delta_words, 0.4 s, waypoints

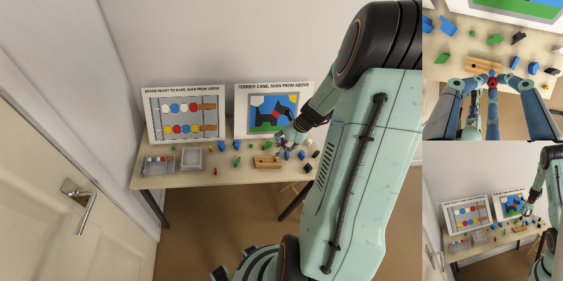R 319 597 502, -6 96 26, 96 13 -27, 17, tips 0 -17 146, 14 9 147, -13 8 146. Base. Camera 1519, 0 75 66, 100 0 0

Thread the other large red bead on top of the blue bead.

R down 30 close 15t499505498i492495496m508498497 B500500500
